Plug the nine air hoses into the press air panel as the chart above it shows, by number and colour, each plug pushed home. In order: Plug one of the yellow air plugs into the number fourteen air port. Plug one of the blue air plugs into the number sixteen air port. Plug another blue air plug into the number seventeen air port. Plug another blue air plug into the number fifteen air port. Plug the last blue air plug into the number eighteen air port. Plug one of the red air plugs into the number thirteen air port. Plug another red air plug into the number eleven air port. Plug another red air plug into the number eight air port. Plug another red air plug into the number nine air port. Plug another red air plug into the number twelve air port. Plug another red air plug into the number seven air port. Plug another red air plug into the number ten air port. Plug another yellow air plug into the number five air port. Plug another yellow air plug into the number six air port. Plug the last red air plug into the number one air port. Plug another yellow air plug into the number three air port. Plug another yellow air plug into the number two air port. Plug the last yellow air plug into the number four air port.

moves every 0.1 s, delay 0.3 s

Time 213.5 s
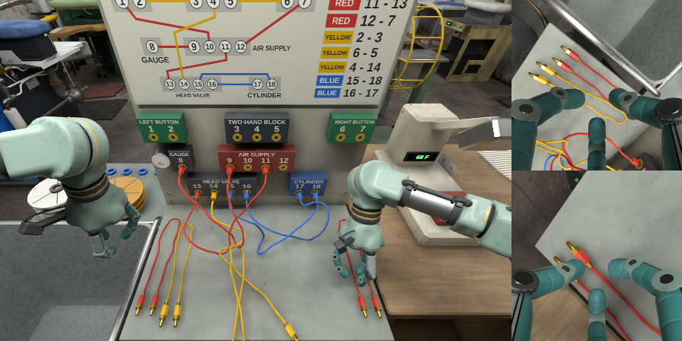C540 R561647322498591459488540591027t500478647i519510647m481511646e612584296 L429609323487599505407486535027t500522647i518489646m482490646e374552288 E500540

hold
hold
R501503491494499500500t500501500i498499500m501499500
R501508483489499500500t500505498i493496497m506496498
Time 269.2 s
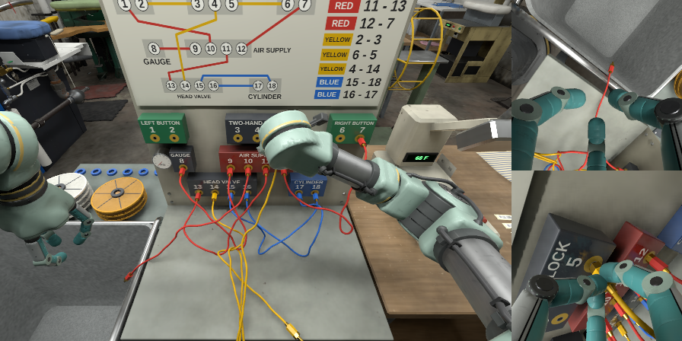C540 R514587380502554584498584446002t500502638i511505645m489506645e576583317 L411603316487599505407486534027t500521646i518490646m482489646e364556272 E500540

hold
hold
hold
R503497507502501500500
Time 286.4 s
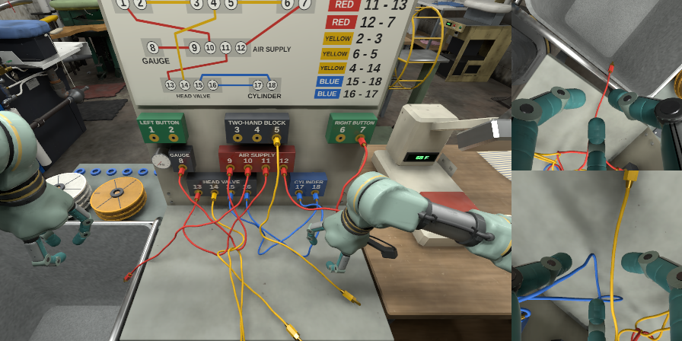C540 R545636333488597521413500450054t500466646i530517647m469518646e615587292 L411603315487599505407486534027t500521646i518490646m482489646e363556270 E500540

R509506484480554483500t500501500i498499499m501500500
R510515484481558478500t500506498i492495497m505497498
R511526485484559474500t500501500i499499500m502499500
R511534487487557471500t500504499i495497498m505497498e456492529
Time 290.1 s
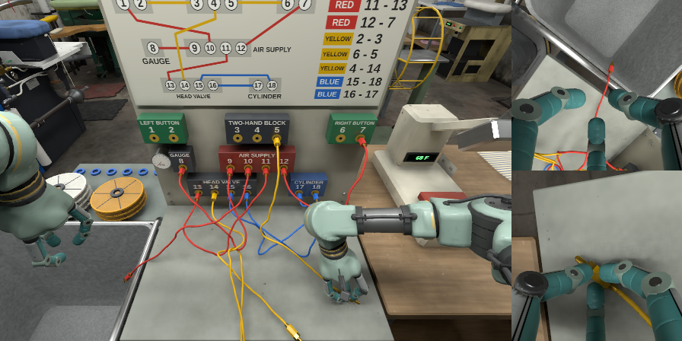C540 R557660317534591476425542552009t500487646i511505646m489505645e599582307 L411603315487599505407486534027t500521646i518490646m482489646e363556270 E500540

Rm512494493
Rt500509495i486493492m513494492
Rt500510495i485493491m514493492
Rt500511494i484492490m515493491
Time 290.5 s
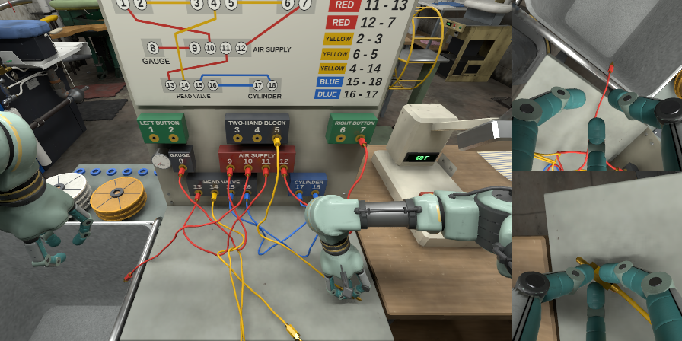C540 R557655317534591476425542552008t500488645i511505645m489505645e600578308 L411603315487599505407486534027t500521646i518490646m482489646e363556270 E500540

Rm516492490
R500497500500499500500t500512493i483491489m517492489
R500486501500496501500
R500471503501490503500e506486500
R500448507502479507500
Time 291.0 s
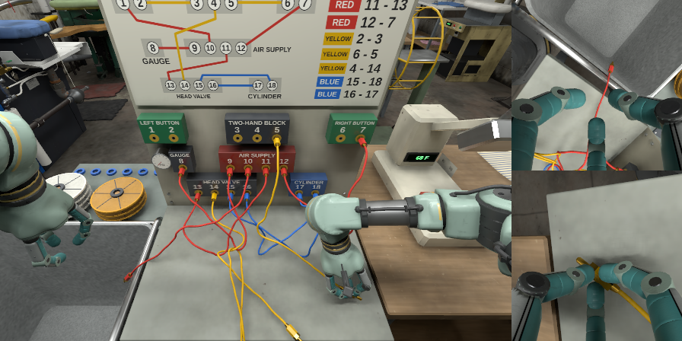C540 R558655317534591476425542552007t500489645i511505645m489505645e600577308 L411603315487599505407486534027t500521646i518490646m482489646e363556270 E500540

R500429511503469510500
R500415515504459512500
R500408519505453511500e522454491
R500407524506447510500e519459490
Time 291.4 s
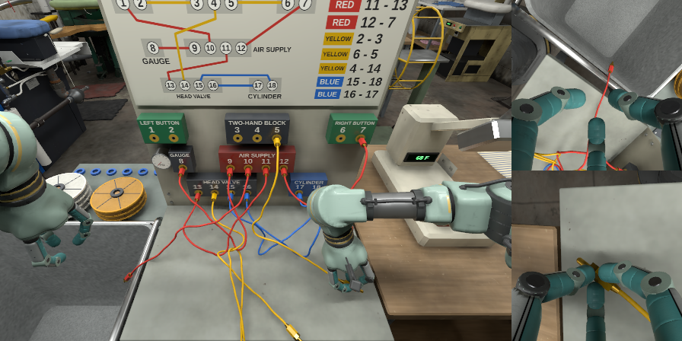C540 R557646319533592481418538543007t500489645i511505645m489505645e601574308 L411603315487599505407486534027t500521646i518490646m482489646e363556270 E500540

R499409528508442507500
R499414535510436503500
R499420540513432499500
R499431545515431494500e507508496
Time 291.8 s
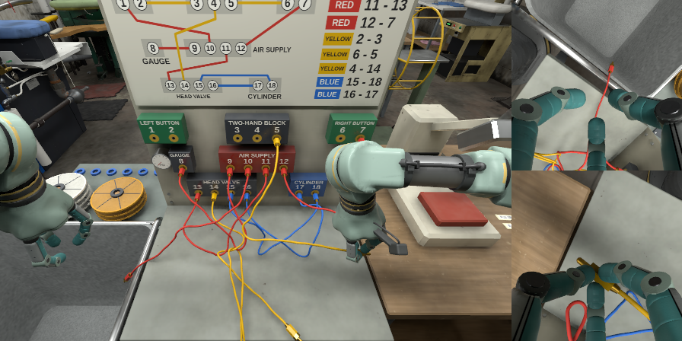C540 R557619326526597501403526499007t500489645i511505645m489505645e608559306 L411603315487599505407486534027t500521646i518490646m482489646e363556270 E500540

R499443549517432490500e501528499
R500459552518436485500
R500472553520440483500
R500485554519449482500
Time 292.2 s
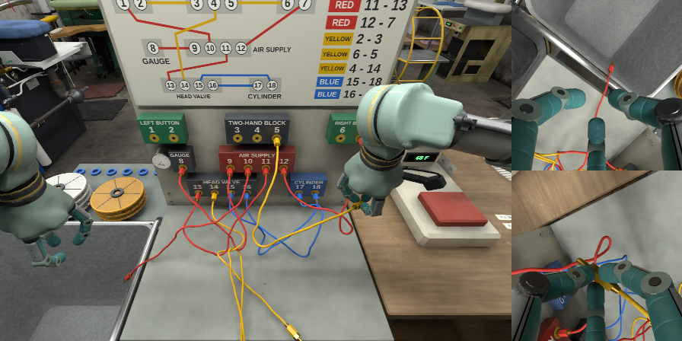C540 R555595339515595529426530440007t500489645i511504645m489505645e612553302 L411603315487599505407486534027t500521646i518490646m482489646e363556270 E500540

R501495553516459484500e478562504
R502502546512473488500e481544503
R502505537507484493500
R501505523504493496500
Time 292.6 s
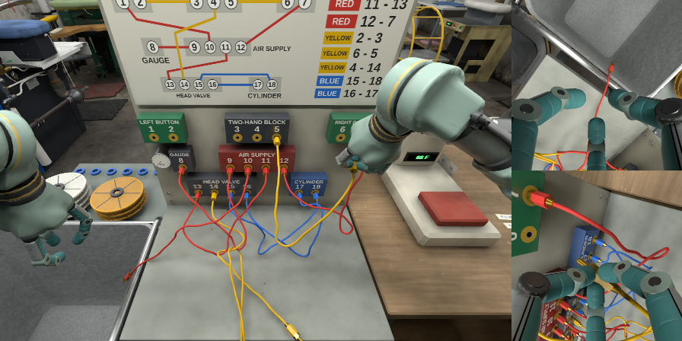C540 R554585357504585553480552417006t500490644i511504645m489505645e610567303 L411603315487599505407486534027t500521646i518490646m482489646e363556270 E500540

R500504512
hold
hold
hold
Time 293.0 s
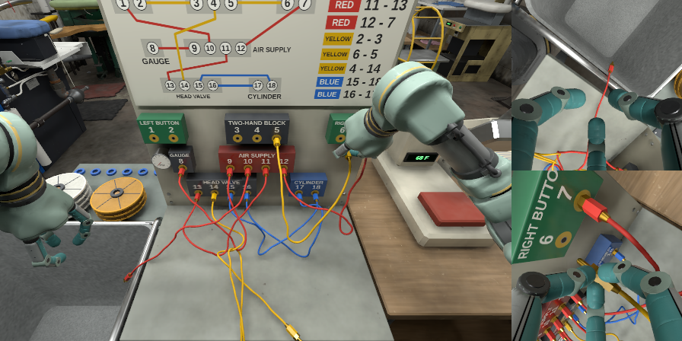C540 R555587368500581559500559419006t500490644i511504645m489505645e605579304 L411603315487599505407486534027t500521646i518490646m482489646e363556270 E500540

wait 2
R500498491500500501500
R500498482500502502500
R499497470497509507500
R498497460493518512500
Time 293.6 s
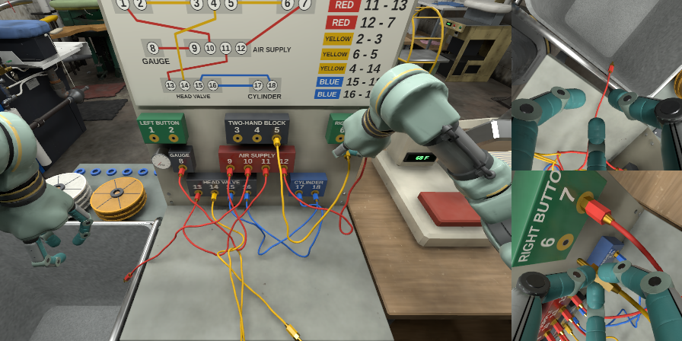C540 R555587369501580560500560420006t500490644i511504645m489505645e604580304 L411603315487599505407486534027t500521646i518490646m482489646e363556270 E500540

R496497455487531520500
R495499452483543525500
R494504453480552528500
R494509454479558528500e509458497
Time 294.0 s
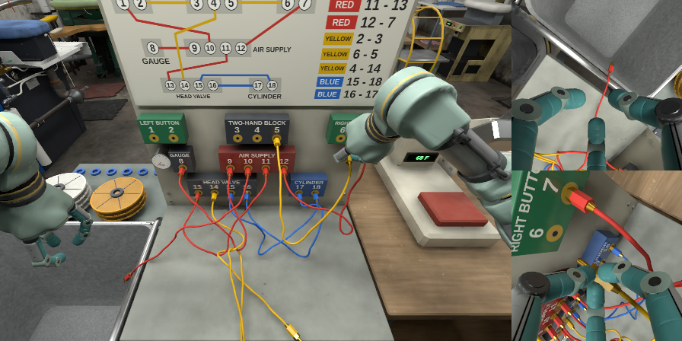C540 R554587362500581558491558419006t500490644i511504645m489505645e608576303 L411603315487599505407486534027t500521646i518490646m482489646e363556270 E500540

R494515456478561526500e505468499
R493521458478563523500
R493527460477565518500
R493533462478566515500
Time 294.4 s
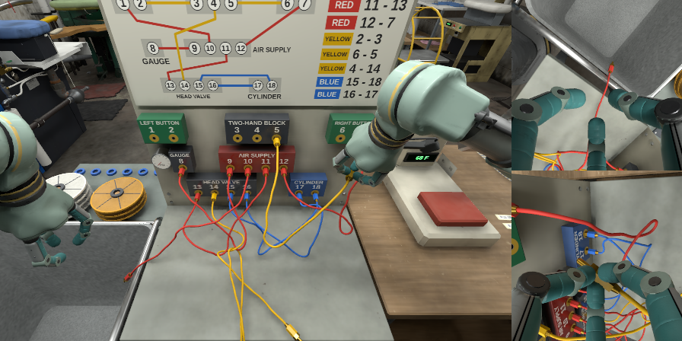C540 R552588348501591542441535427006t500490644i511504645m489505645e613560301 L411603315487599505407486534027t500521646i518490646m482489646e363556270 E500540

R493540465478565510500
R493545467478565507500e495505504
R493552470478565503500e493513506
R492558471478566499500e490521508
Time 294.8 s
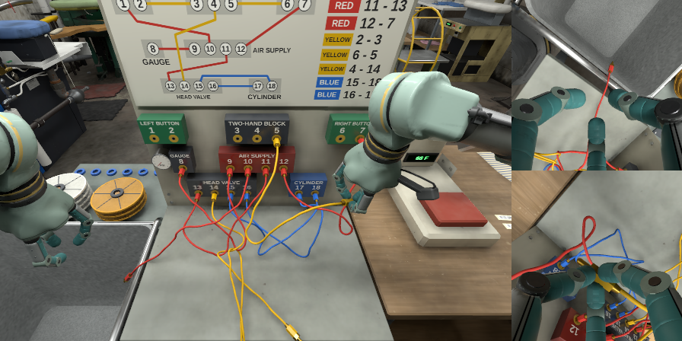C540 R550597335501598519403505478006t500490644i511504645m489505645e614553301 L411603315487599505407486534027t500521646i518490646m482489646e363556270 E500540

R492566473478566495500
R492572474479565491500
R493578476479564487500
R493582478479561484500
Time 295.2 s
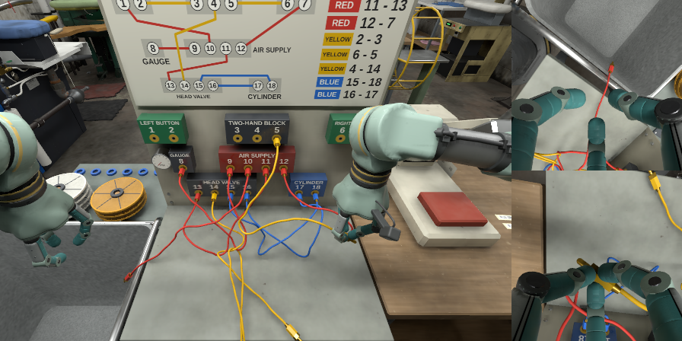C540 R547612325500600495411503545006t500490644i511504645m489505645e613555302 L411603315487599505407486534027t500521646i518490646m482489646e363556270 E500540

R494578482482554484500
R495571486485544486500
R497556491490529490500
R499543494495517494500
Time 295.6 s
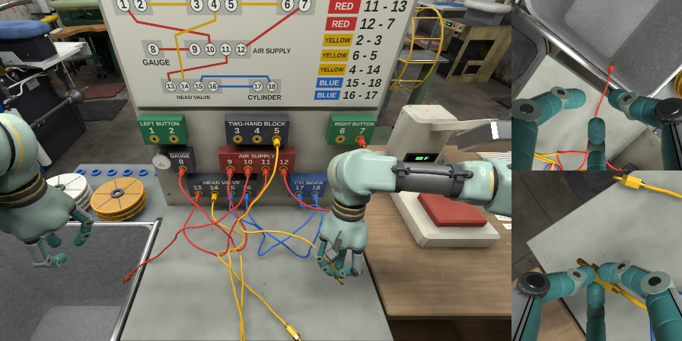C540 R545635317500596471460526588006t500490644i511504645m489505645e608565305 L411604315487599505407486534027t500521646i518490646m482489646e363556270 E500540

R500529496
R501520497500503499500
R501511498
R501505499
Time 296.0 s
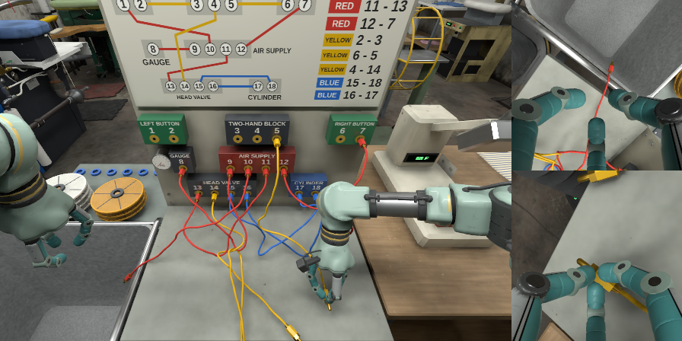C540 R543655313499591458500542591006t500490644i511504645m489505645e602576307 L411604315487599505407486534027t500521646i518490646m482489646e363556270 E500540

hold
hold
hold
hold
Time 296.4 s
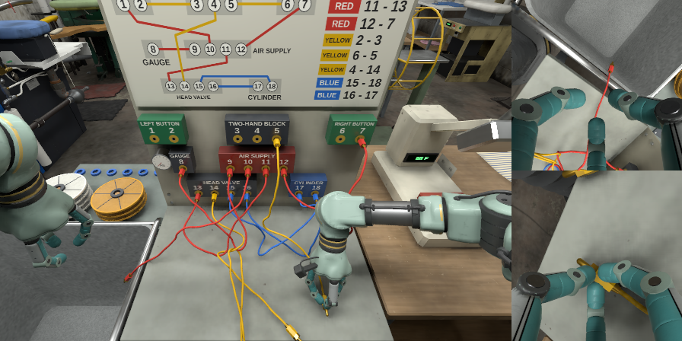C540 R543660313498591458503542591006t500490644i511504645m489505645e601579306 L411604315487599505407486534027t500521646i518490646m482489646e363556270 E500540

Rt500505496i488495492m511495493
Rt500495500i500502498m500501498
Rt500488502i508507501m492506501
Rt500487503i510508502m491507502
Rt500492502i509507502m491506503
Ri504503501m496503501
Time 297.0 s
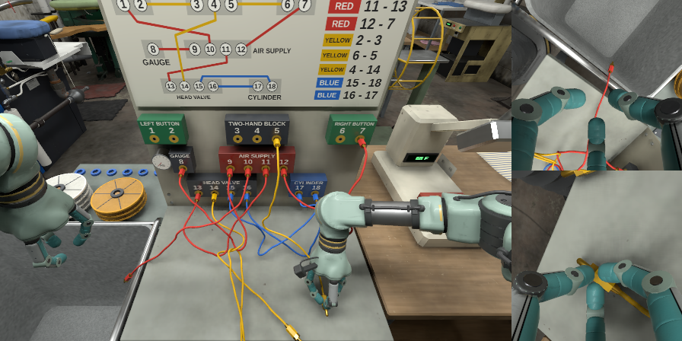C540 R543660313498591458503542591009t500487644i512504644m488505644e601579306 L411604315487599505407486534027t500521646i518490646m482489646e363556270 E500540

Rm499501500
hold
Ri499500500
R501498499
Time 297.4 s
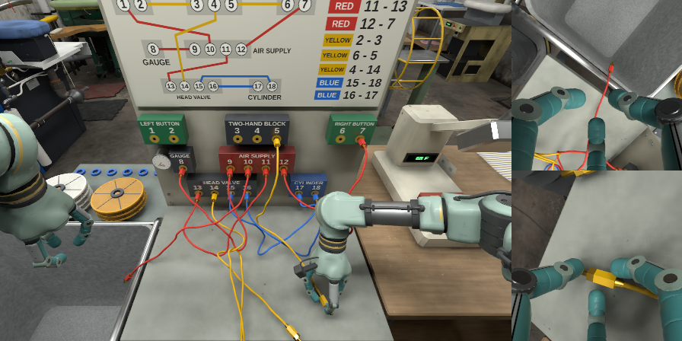C540 R543660313498591458503542591031t500477647i521512646m480512646e601579306 L411604315487599505407486534027t500521646i518490646m482489646e363556270 E500540

R501492499
R501484499
R501474499e504487502
R501468499
R500473498
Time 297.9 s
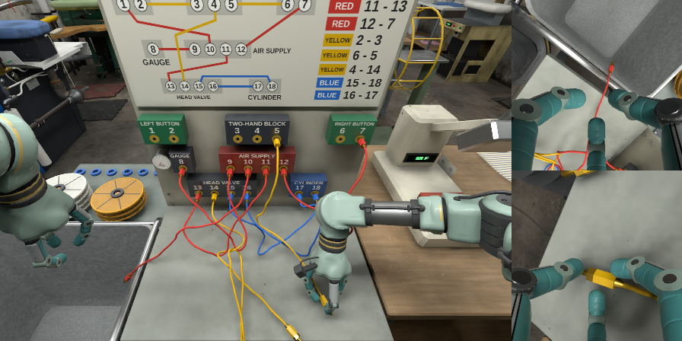C540 R543660313498591458503542591031t500477647i520512646m480512646e601579306 L411604315487599505407486534027t500521646i518490646m482489646e363556270 E500540

hold
hold
R501497499
R501498499
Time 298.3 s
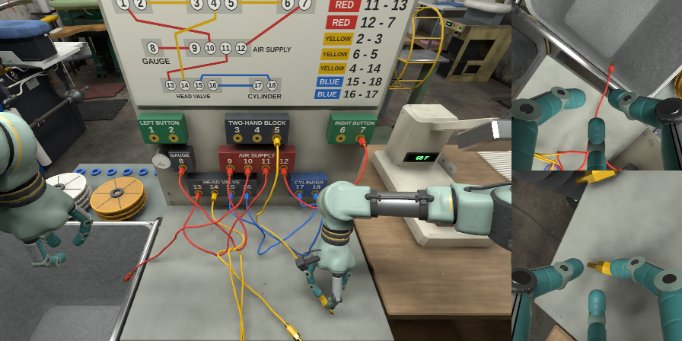C540 R543651313498591458503542591030t500477647i520512646m480512646e603574307 L411603315487599505407486534027t500521646i518490646m482489646e363556270 E500540

hold
R500499500500499500500t500502500i499499500m501499500
R498499503499492500500t500504498i495497498m504497498
R495500507499484500500t500501500i499499500m501499500
R492501513498474499500t500505498i495496498m505497498
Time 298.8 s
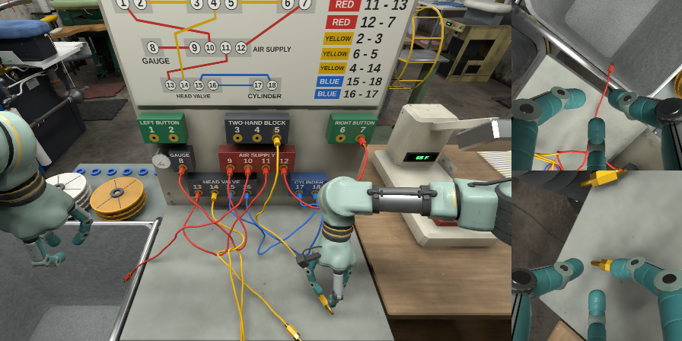C540 R543650313498591458503542591030t500477647i520512646m480512646e603573307 L411603315487599505407486534027t500521646i518490646m482489646e363556270 E500540

R490502517497468499500t500499501i502501501m499501501
R490502517496467499500i502501501
R491501515496471499500
R494500509497480499500
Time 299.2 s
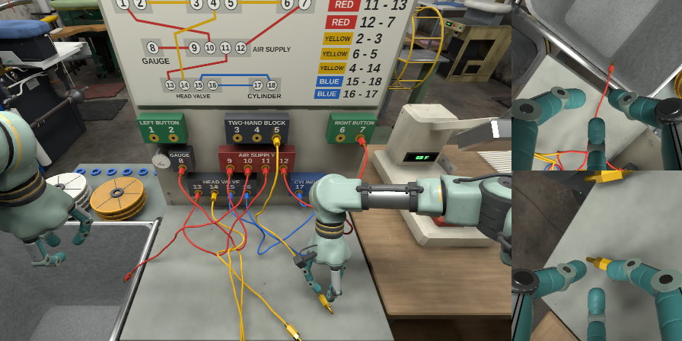C540 R542650316506590457488543589022t500481645i516509645m483509645e599573310 L411603315487599505407486534027t500521646i518490646m482489646e363556270 E500540

hold
hold
hold
hold
